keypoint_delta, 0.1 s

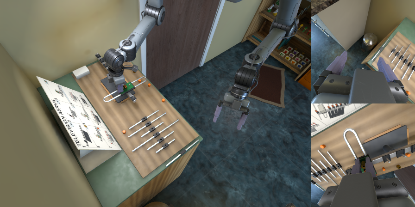R -154 827 617, 0 100 0, -40 0 92, 17. L 340 760 393, -22 76 -61, -94 0 34, 94. Base. Camera 967, 3 84 54, 100 -4 0

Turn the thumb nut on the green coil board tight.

R499500504484500514515500486 L500500500 B500500500
